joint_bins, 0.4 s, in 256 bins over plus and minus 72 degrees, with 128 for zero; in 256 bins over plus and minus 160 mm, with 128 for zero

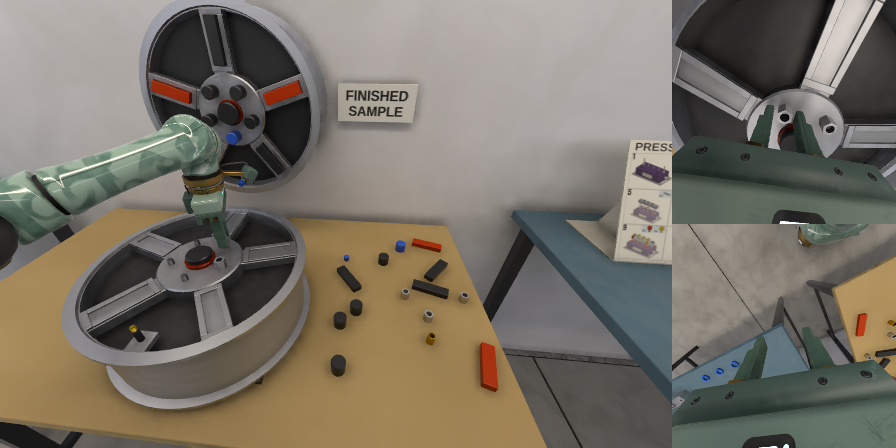R joints 115 84 -76 116 162 -146 93, 391 -421 282, 1 0 -100, 0 100 0, 50. L joints 98 67 -76 92 131 -123 -164, 519 427 188, 1 0 -100, -78 -63 -1, 28. Torso joints 237. Base. Head 21 34. Camera 193 32 529, 77 30 -56, 37 -93 0

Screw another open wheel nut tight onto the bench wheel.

128 128 128 128 128 128 128 116 132 128 123 128 128 130 167 65 128 128 128 128 128 128
